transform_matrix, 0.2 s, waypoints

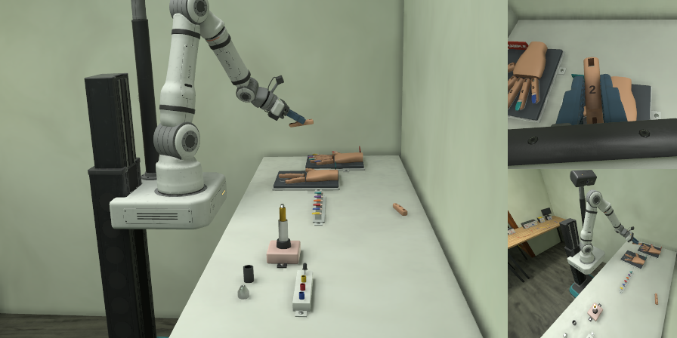R 419 349 239, 80 27 -53, 26 -96 -10, 16. Base. Camera 561 -1678 581, -15 96 -25, 99 14 -4
matrix: 0.538 0.259 0.802 0.419 0.060 -0.961 0.270 0.349 0.841 -0.098 -0.533 0.239; gripper: 0.016
base: 0.000 0.000 0.000

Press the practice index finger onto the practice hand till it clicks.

matrix: 0.567 0.085 0.819 0.402 -0.017 -0.993 0.115 0.364 0.823 -0.079 -0.562 0.221; gripper: 0.000
base: 0.000 0.000 -0.001
